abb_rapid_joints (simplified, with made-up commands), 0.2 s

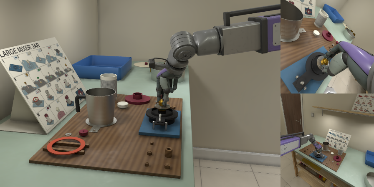R joints -11 80 87 -38 -76 88, 656 5 98, 1 0 -100, 35 -94 0, 23, tips 15 28 122, 24 65 123, 6 65 123, -9 31 79, -18 32 70. Torso joints 694. Base. Camera 600 928 406, 14 -94 -30, -99 -15 2
MoveAbsJ [-10.5,80.3,87.3,-37.7,-75.6,88.4], v10, fine, tool0;
g_MoveTo 22.6;
Set_thumb [14.8,27.7,122.0];
Set_index [23.6,65.5,123.2];
Set_middle [5.9,65.1,122.8];
Set_ring [-8.7,31.3,78.6];
Set_little [-18.2,32.1,70.4];
Set_torso [694.1];
Set_base [0.0,0.0,0.0];

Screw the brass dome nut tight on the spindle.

g_MoveTo 6.5;
Set_thumb [14.8,26.7,122.0];
Set_index [23.6,64.5,123.2];
Set_middle [5.9,60.9,122.9];
Set_ring [-8.7,30.9,77.4];
Set_little [-17.7,32.9,71.0];
Set_base [-0.1,0.2,0.0];
